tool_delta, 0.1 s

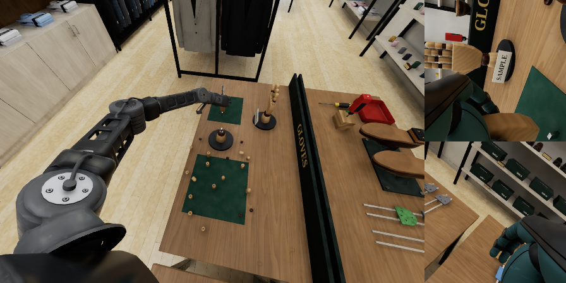R 485 398 -280, 0 100 1, 100 0 -6, 56, tips 15 11 124, 24 82 125, 6 82 125, -10 41 66. L 63 659 718, 14 70 70, -98 0 20, 19, tips 18 -29 124, 22 -64 125, 4 -62 125, -12 -61 121. Base. Head 53 56. Camera 1521, 0 83 56, 100 0 0

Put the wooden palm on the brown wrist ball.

R500500500500500500501t500500500r500500500 L495498451502500502485t502462482i498521492m500513494r501505498 B500500500
